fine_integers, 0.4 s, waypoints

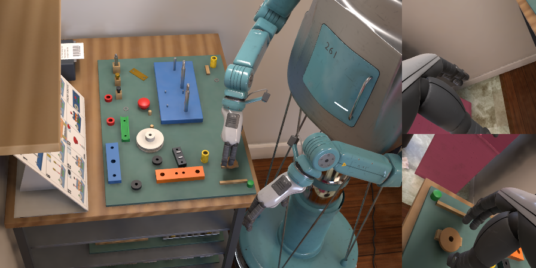R 314 -125 838, 3 2 -100, 70 72 3, 51, tips 15 13 125, 23 79 125, 6 80 125. L 390 124 921, 0 0 -100, -100 0 0, 96, tips 15 12 123, 21 -106 124, 4 -106 125. Base. Camera 1028 626 2105, -41 -51 -76, -83 55 8
31392,-12513,83752,11783,28948,451,5091,1532,1325,12465,2338,7854,12528,641,7979,12500,39044,12435,92112,-22215,22212,4,9600,1516,1195,12311,2122,-10563,12425,411,-10616,12531,0,0,0

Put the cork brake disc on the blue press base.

31335,-12236,82952,11759,28998,512,5451,1530,1172,12416,2427,8161,12510,643,8221,12500,39056,12427,92201,-22215,22214,2,9600,1514,1193,12311,2122,-10561,12426,412,-10615,12531,-45,-48,-3
